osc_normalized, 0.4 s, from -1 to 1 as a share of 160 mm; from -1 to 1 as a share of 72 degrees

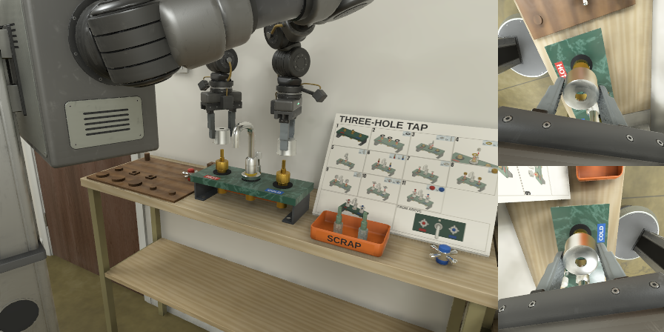R 533 -110 195, 0 0 -100, -87 -49 0, 50. L 464 89 195, 0 0 -100, 98 -18 0, 51. Base. Camera -148 -742 434, 62 72 -31, 76 -65 1

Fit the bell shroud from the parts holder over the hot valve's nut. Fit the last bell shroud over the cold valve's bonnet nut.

[-0.007, 0.024, -0.051, 0.000, -0.002, 0.003, 0.26, 0.005, 0.001, -0.040, 0.000, 0.000, 0.000, 0.25, 0.000, 0.000, 0.000]
